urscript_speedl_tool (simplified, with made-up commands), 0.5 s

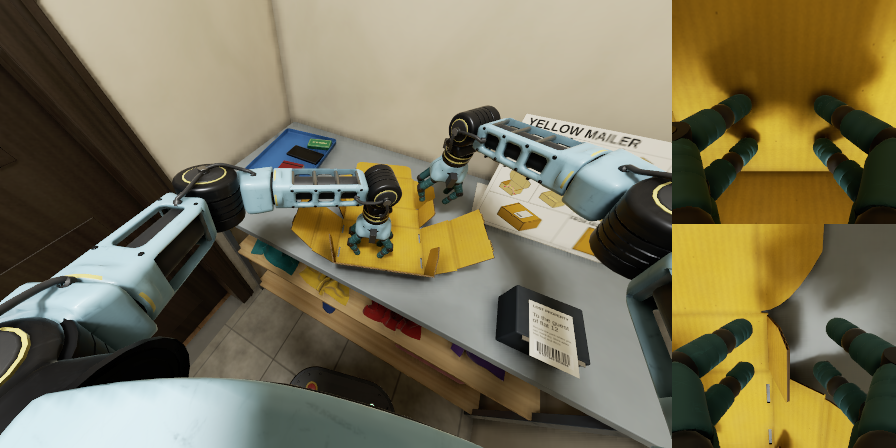R 281 450 465, 2 99 15, 99 0 -16, 51, tips 19 -30 131, 19 37 132, -19 31 131, -19 -32 131. L 90 523 331, 0 100 0, 99 0 -16, 43, tips 18 29 131, 19 -31 131, -19 -28 131, -19 31 131. Base. Head 14 52. Camera 1360, 0 79 62, 100 0 0

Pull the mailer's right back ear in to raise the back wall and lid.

right: speedl(in_tool([0.000, 0.000, 0.023, 0.00, 0.00, 0.00]), a=5)
right: rq_move(183)
right: set_thumb([0.000, 0.019, 0.000])
right: set_index([0.000, -0.013, 0.000])
right: set_middle([0.000, -0.017, 0.000])
right: set_ring([0.000, 0.016, 0.000])
left: speedl(in_tool([0.000, 0.000, 0.000, 0.00, 0.00, 0.00]), a=5)
left: rq_move(147)
left: set_thumb([0.001, 0.002, 0.001])
left: set_index([0.000, 0.000, 0.000])
left: set_middle([0.000, -0.005, 0.003])
left: set_ring([0.000, 0.000, 0.000])
set_base([0.000, 0.000, 0.000])
set_head([0.00, 0.00])
